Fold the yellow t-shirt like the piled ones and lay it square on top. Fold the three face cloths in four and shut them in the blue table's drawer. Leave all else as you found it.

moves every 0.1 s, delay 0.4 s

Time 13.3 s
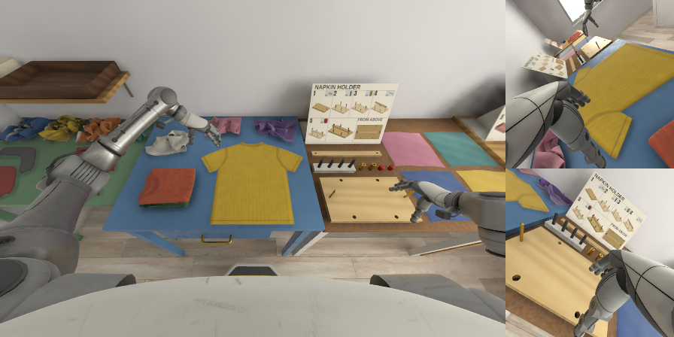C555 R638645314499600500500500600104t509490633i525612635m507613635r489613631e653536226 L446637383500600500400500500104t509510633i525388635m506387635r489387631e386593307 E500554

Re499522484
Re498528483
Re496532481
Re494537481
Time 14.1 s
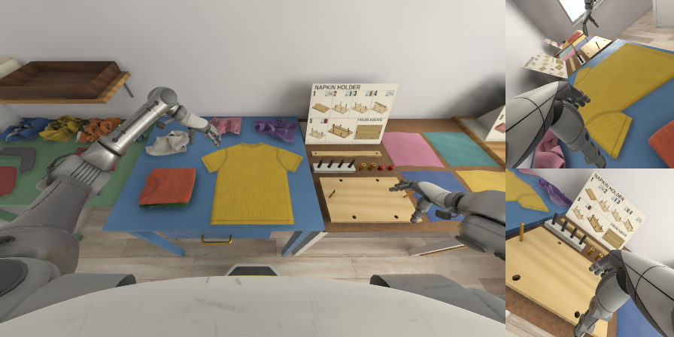C555 R638645314499600500500500600104t509490633i525612635m507613635r489613631e652554212 L446638383500600500400500500104t509510633i525388635m506387635r489387631e386593307 E500554

R493477497500498500500e495510493
R489467495500497499500e503485496
R484464494500497499500e505478497
R481468495500497500500t500502500i500499500r500499500
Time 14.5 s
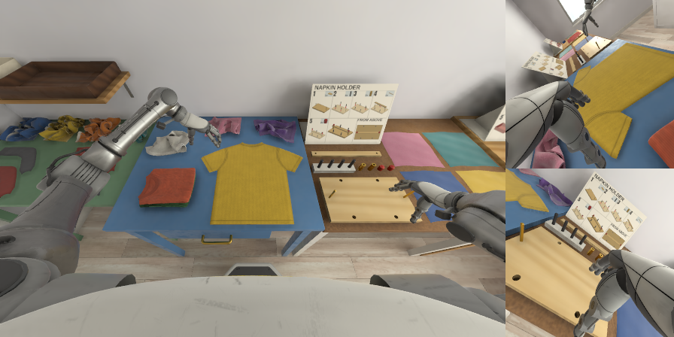C555 R637645314499600500500500600104t509490633i525612635m507613635r489613631e647573204 L446638383500600500400500500104t509510633i525388635m506387635r489387631e386593307 E500554

R481473496500497500500t500506502i500497501m500498500 L499499499
R483480496500497500500t500502501m500497500r500497500
R486485497500496500500t500505501i500497501m500499500r500497500
R487488497500496500500t500514502i500492502m500497501r500495500
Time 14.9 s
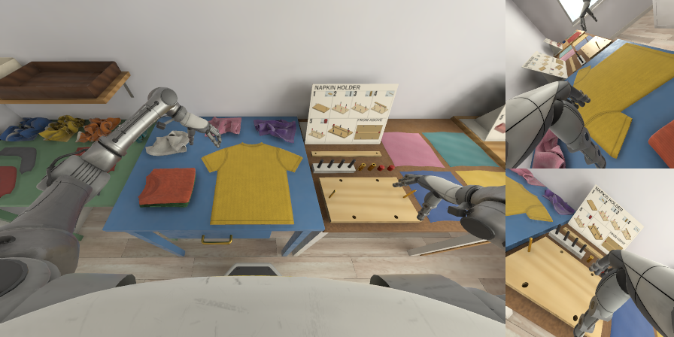C555 R632632313500600500497500600104t509490633i525612635m507613635r489613631e646572201 L446638383500600500400500500104t509510633i525388635m506387635r489387631e386593307 E500554

R486489497500497500500t500501500i500500499m500497500r500498500
R485489497500497500500i500499499m500495500r500496500
R484489497500497500500t499495498i500500499r500497500
R483490497500497500500t500500499i500497500m500495500r500495500
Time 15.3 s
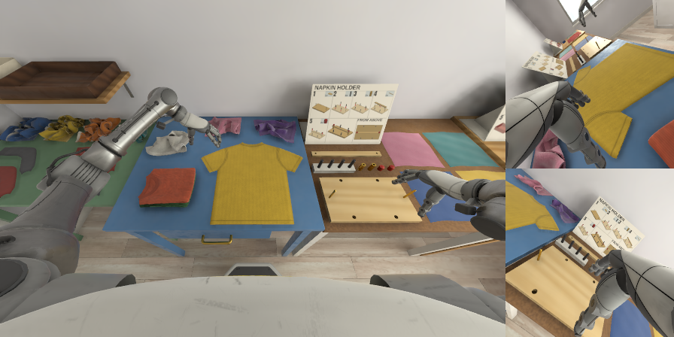C555 R626625312500600500491500600099t509495634i525609636m507611635r489610631e647567200 L446638383500600500400500500104t509510633i525388635m506387635r489387631e386593307 E500554

R483490497500497500500i500496500m500495500r500496500e505482507
R485489497500497500500t500503500i500496500m500495500r500495500e510446513
R484491497500497500500t501503500i500497500m500496500r500496500e509417523
R481494498500497501500t501503500i500496500m500495500r500495500e504427529
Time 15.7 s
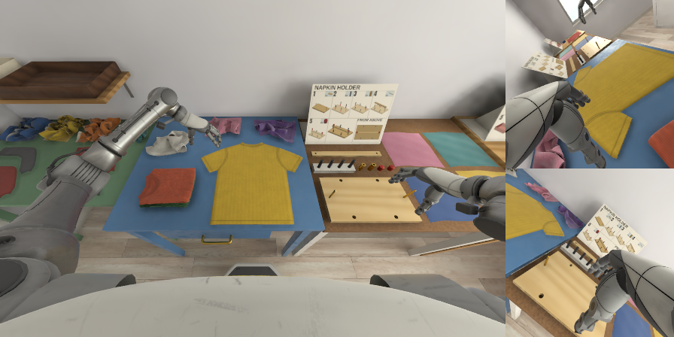C555 R620620311501600500487500599093t510497634i525606636m506606635r489605631e648565200 L446638383500600500400500500104t509510633i525388635m506387635r489387631e387593307 E500554

R486497499t501503500e502462518
R495500499500499501500t501503500i500497500m500497500
Rt501503500i500497500
Rt501503500
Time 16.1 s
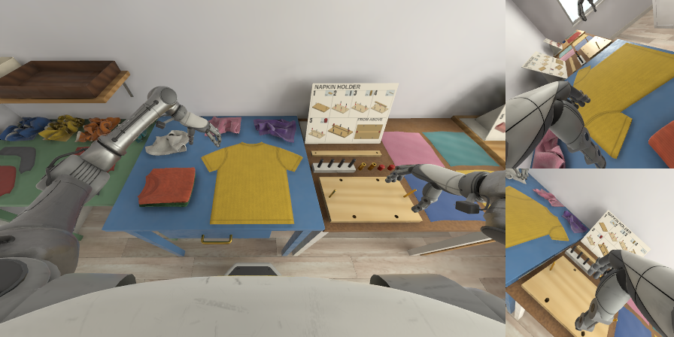C555 R613616310501600500483500598084t510500634i525601636m506600635r489600631e651545205 L446637383500600500400500500104t509510633i525388635m506387635r489387631e386593307 E500554

Rt500508500i500496500m500497500
Rt500516500i500492500m500495499
Rt500499500i500501500m500500499
Rt499495500m500502500
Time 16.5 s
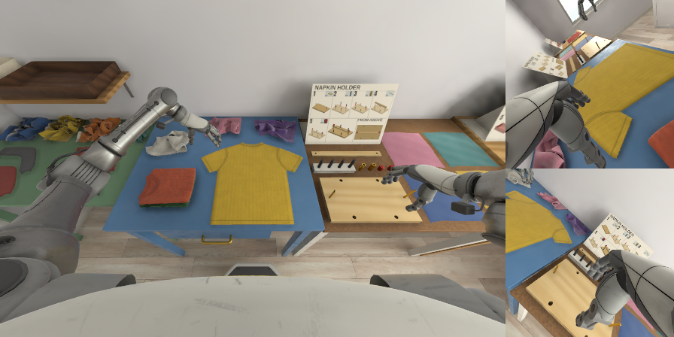C555 R611617310500600500481500598077t511504634i525597636m506596635r489597631e651536209 L446637383500600500400500500104t509510633i525388635m506387635r489387631e386593307 E500554

hold
R499498499
hold
hold
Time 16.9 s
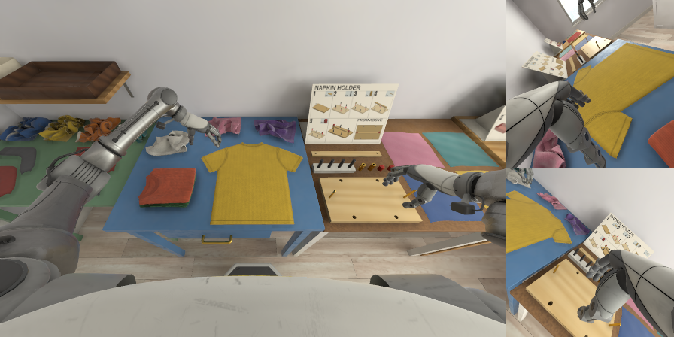C555 R611617310500600500481500598066t512512634i525593636m506594635r489597631e651536209 L446638383500600500400500500104t509510633i525388635m506387635r489387631e387593307 E500554

hold
R500499498
R501499499
R503499499501500498500e501506497
R505500500502499497500e501511495
R507501500503499497500e500516493
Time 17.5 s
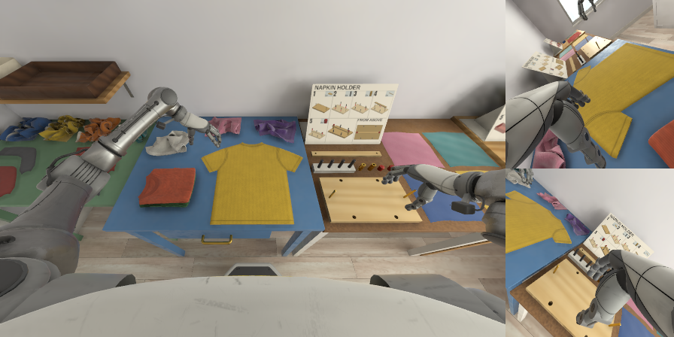C555 R611616310500600500481500598074t511506634i525596636m506596635r489597631e651536209 L446638383500600500400500500104t509510633i525388635m506387635r489387631e386593307 E500554

R508501500503499496500e500521491
R509502501504498496500e499525490
R508504503504497496500e499530493
R506507504504497495500e498536495
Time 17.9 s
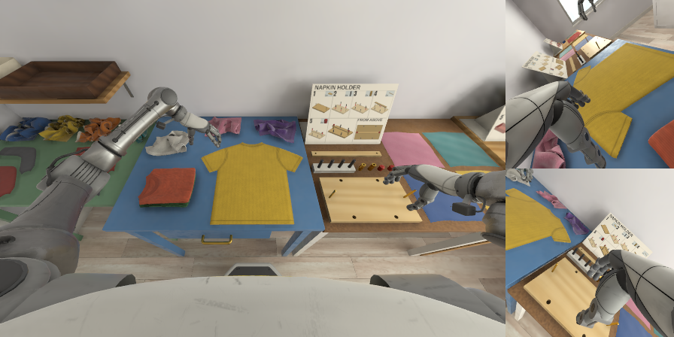C555 R613616310502600502481499598074t511506634i525596636m506596635r489597631e651538208 L446638383500600500400500500104t509510633i525388635m506387635r489387631e386593307 E500554

R502509506504496495500e497543496
R497511509505495495500e495550499
R491513513505494496500e493556505
R483514516505492496500e490560512
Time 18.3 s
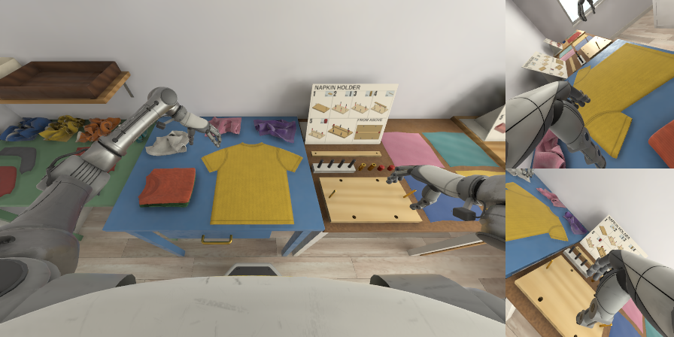C555 R617618311507599507478495597074t511506634i525596636m506596635r489597631e650549203 L446638383500600500400500500104t509510633i525388635m506387635r489387631e386593307 E500554

R475514521505489496500e487562520
R466514526505487497500e485562528
R457512530505486498500e481562538
R446510532505484499500e476561546
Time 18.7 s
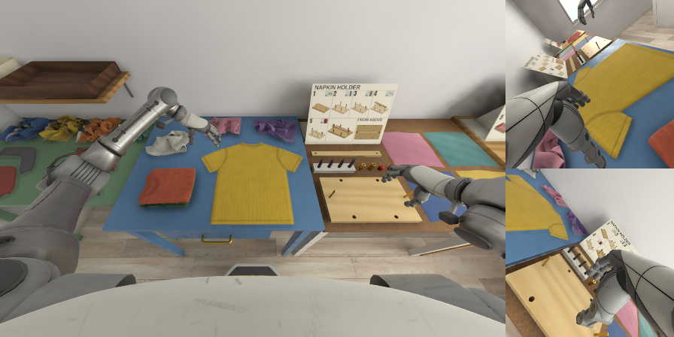C555 R616623316513598514471490595074t511506634i525596636m506596635r489597631e648569203 L446637383500600500400500500104t509510633i525388635m506387635r489387631e386593307 E500554

R433507532504483501500e472557553
R420505529502483504500e467552560
R407503524499483507500e462546565
R396500515495482510500e457538569
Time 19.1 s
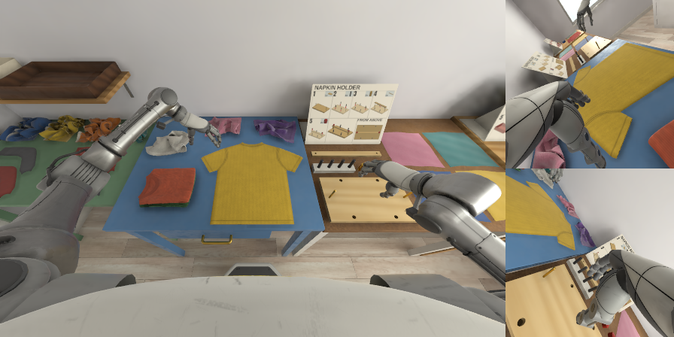C555 R603629327515596523454486587074t511506634i525596636m506596635r489597631e641596214 L446638383500600500400500500104t509510633i525388635m506387635r489387631e386593307 E500554

R389496504492481511500e454529570
R388491492490480510500e451521570
R392487481490480507500e449513567
R400484473490480504500e449505564
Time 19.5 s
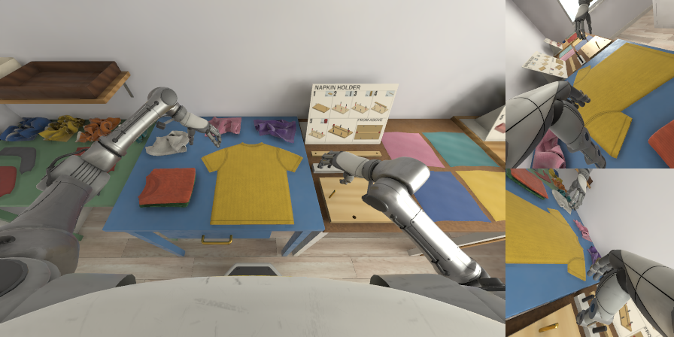C555 R570633340504596528434482573074t511506634i525596636m506596635r489597631e627618239 L446638383500600500400500500104t509510633i525388635m506387635r489387631e386593307 E500554

R411483466492480501500e450498558
R423484462494481498500e452493552
R436486460495482497500e455490544
R448488461496484495500e459488538
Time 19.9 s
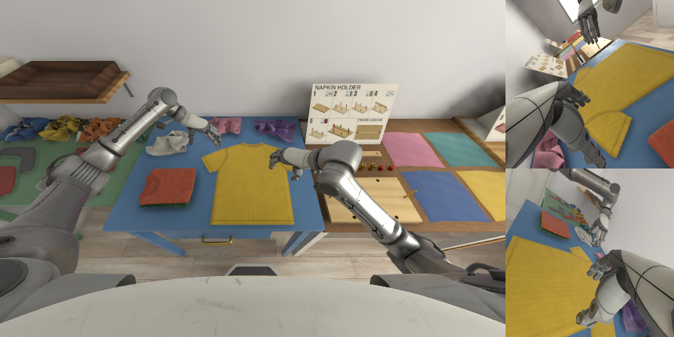C555 R522630338487598514418481554074t511506634i525596636m506596635r489597631e607628268 L446638382500600500400500500104t509510633i525388635m506387635r489387631e387593306 E500554

R459490464498487494500e464487532
R469493469499489495500e470487525
R478495474500491495500e476489519
R485496479500493496500e482491513
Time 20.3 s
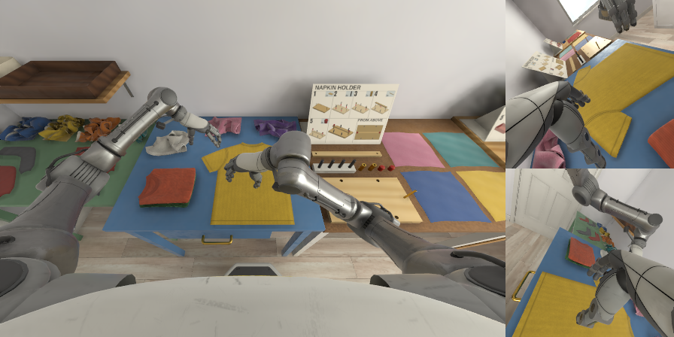C555 R489623323488599502405488530074t511506634i525596636m506596635r489597631e586626291 L446638382500600500400500500104t509510633i525388635m506387635r489387631e387593306 E500554

R491497485500495497500e488494509
R496499492
hold
R501499499
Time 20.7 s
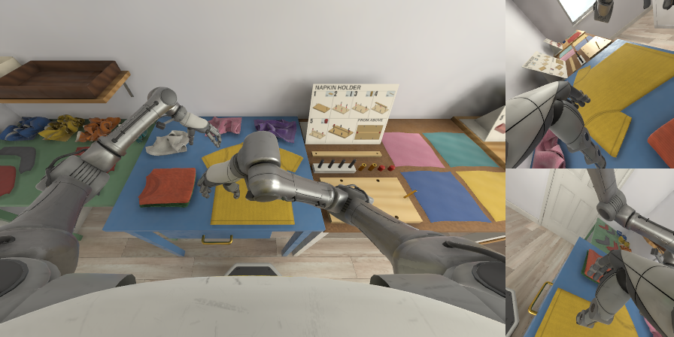C555 R474620310497600500401497513074t511506634i525596636m506596635r489597631e572620303 L446638382500600500400500500104t509510633i525388635m506387635r489387631e387593306 E500554

hold
hold
hold
hold
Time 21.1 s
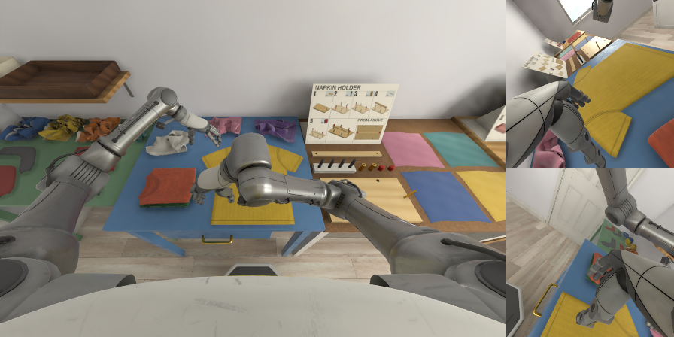C555 R472620306500600500400500509074t511506634i525596636m506596635r489597631e568618305 L446638382500600500400500500104t509510633i525388635m506387635r489387631e387593306 E500554

R502499499
R503499499
hold
R501500499
hold
Rt500499500i500501500m500499500r500499500 Lt500499500i500501500m500501500r500501500
R500503499500499500500m500499500r500498500 L501501499t500498500r500503500
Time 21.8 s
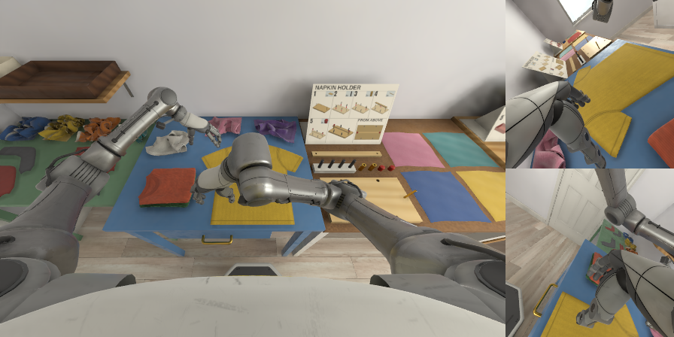C555 R472620306500600500400500509074t511506634i525596636m506596635r489597631e569619305 L446638382500600500400500500104t509510633i525388635m506387635r489387631e387593306 E500554

R500509499t500507500i500496500m500498500r500496500 L501504499t500490502i500506501m500504500r500505500
R499513499500499500500t500500499i500499500m500498500r500498500 L501507499t500497500i500503500m500502500r500501500
R499513499t500502500i500497500m500497500r500498500 L501507499t500498500i500503500m500505500r500503500
R499513499501499500500t500501500m500499500r500498500 L501507499t499500500i500501500m500501500r500504500
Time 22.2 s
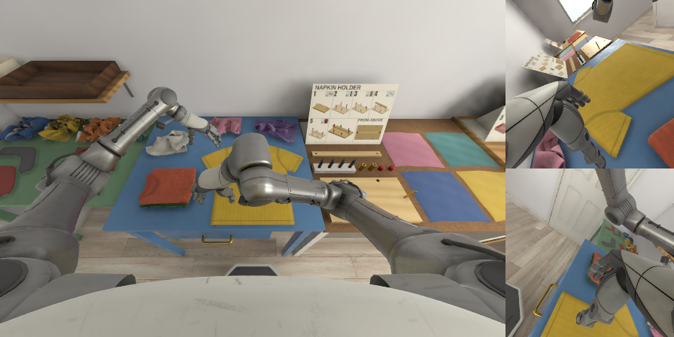C555 R472620306500600500400500509074t511506634i525596636m506596635r489597631e569619305 L446638382500600500400500500104t509510633i525388635m506387635r489387631e387593306 E500554

R499513499t501513500i500493500m500496500r500496500 L501507498t500488501i500507501m500505500r500507500
R499513499500499501500t500501500i500500499m500498500r500498500 L501507498t500498500i500502500m500502500r500501500
R499513500t500501500i500498500m500496500r500497500 L501507499t500498499i500504500m500505500r500502500
R499513500500499500500t500500499m500499500r500497500 L501507499t500501499i500502499m500505500r500504500
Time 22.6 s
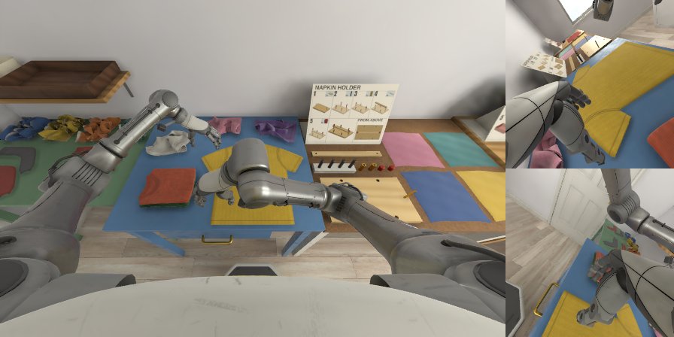C555 R471625306500600500400500507070t512508634i525595636m506593635r489594631e570620303 L446640382500600499400500500097t510504634i525393635m506391635r489390631e388594306 E500554

R499514499t501509499i500495500m500498500r500496500 L501507499t500497500i500504500m500505500
R498514499500499500500t500500499i500498500m500498500r500499500 L501507499t501495500i500504500m500505500r500505500
R498513499t500501500i500496500m500496500r500498500 L501507499501500500500t500495500m500501500r500505500
R499513500t500503500m500499500r500497500 L501507499t500484500i500509500m500504500r500505500
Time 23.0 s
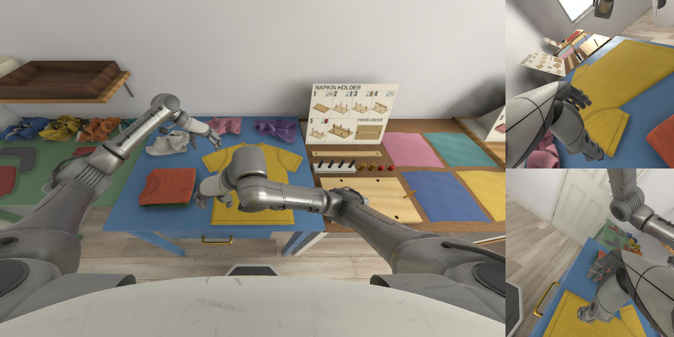C555 R470631306500600500400500506063t512512634i525592635m506590635r489591631e571622300 L446644382500600500400500500088t510500634i525397636m506395635r489395631e388595305 E500554

R499513499500499500500t501513499i500493499m500498499r500496500 L501506499t500500499i500501500m500502500r500501500
R499513499t500501501i500499500m500498500r500499500 L501506499t500499500i500503500m500505500r500503500
R499513499t500499501i500497500m500495500r500497500 L501507499t500501500i500503500m500505500r500505500
R499513500501499501500t499497501i500498501r500497500 L501507499t501496500i500504500m500505500
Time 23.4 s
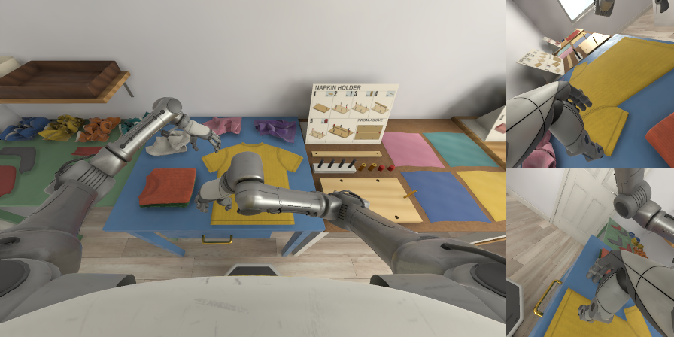C555 R469637306500600500400500505056t513515633i525588636m506588635r489588631e572624298 L446647382500600500400500500078t511495634i525402636m506401635r489401631e389597305 E500554

R498513500t500503500i500498500m501500500r500495500 L501506499i500504500m500505500r500505500
R499513499500499500500t500500499m501500500r500499500 L501506498t501496500i500504500m500505500r500505500
R499513498500499500500t500502500i500497500m500497500r500498500 L500507498t501496500i500504500m500505500r500505500
R499513499500499500500t500502500i500495500m500495500r500498500 L500507499t501496500i500505500m500505500r500505500
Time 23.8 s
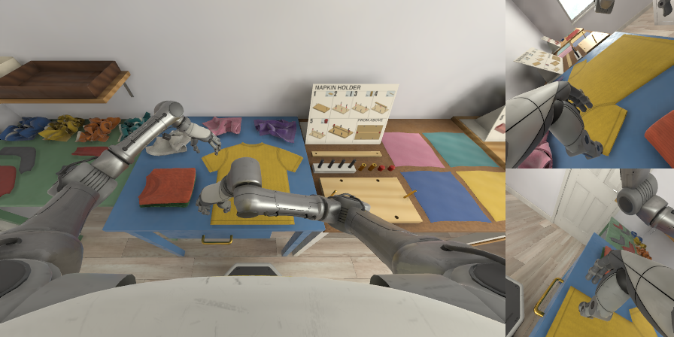C555 R468643307501600499400501504048t514520634i525584635m506585635r489585631e573626296 L446651382500600500400500500070t512492634i525406636m506405635r489406631e390598305 E500554

R498513500500499500500t501503500m500495500r500497500 L501507499t501496500i500505500m500505500r500504500
R498513500m500499500r500496500 L501507499t501496500i500505500m500505500r500505500
R499513499t501512498i500493499m500497500r500496500 L501507499t501496500i500505500m500505500r500504500
R499513499500499501500t500501500i500498500m500498500r500498500 L501507499t501496500i500505500m500505500r500505500
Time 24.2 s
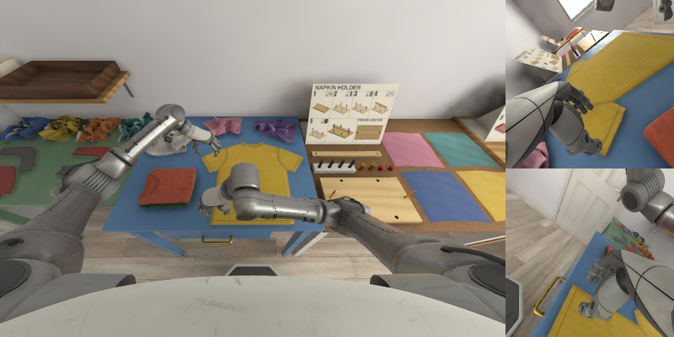C555 R467649307500600500400500502045t514521634i525582636m507582635r489581631e573627294 L446654382500600500400500500059t513486634i525412636m506411635r489412631e390600304 E500554

R499513499t500502500i500497500m500496500r500498500 L501507499i500505500m500505500r500504500
R499513499501499500500t500501500i500498500m500499500r500498500 L501507499t501497500i500505500m500505500r500505500
R499513499501499500500t501512497i499492498m500497499e498504495 L501507499t500497500
R499509499t500499500i500499500m500498500e498503496 L501504499t501497500
